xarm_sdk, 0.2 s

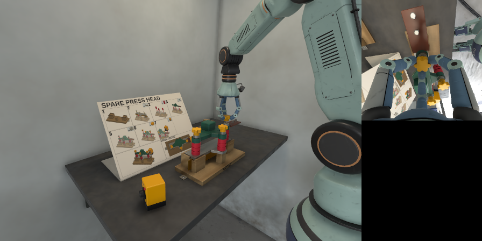R 309 -258 186, -1 0 -100, -52 85 1, 27, tips 0 -21 145, 20 12 145, -18 11 146. Base. Camera 140 510 391, 44 -85 -29, -89 -46 1
arm.set_servo_cartesian([308.6, -257.7, 185.7, 179.5, -0.4, -148.5])
arm.set_gripper_position(160)
arm.move_thumb(0.0, -20.7, 145.2)
arm.move_index(19.6, 11.6, 145.5)
arm.move_middle(-17.8, 10.7, 145.6)
base.move(0.0, 0.0, 0.0)

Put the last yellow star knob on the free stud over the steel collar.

arm.set_servo_cartesian([308.7, -257.7, 180.7, 179.6, -0.4, -148.3])
arm.set_gripper_position(73)
arm.move_thumb(0.0, 4.9, 130.4)
arm.move_index(-12.3, -6.9, 122.4)
arm.move_middle(14.3, -8.2, 121.5)
base.move(0.0, -0.1, 0.0)
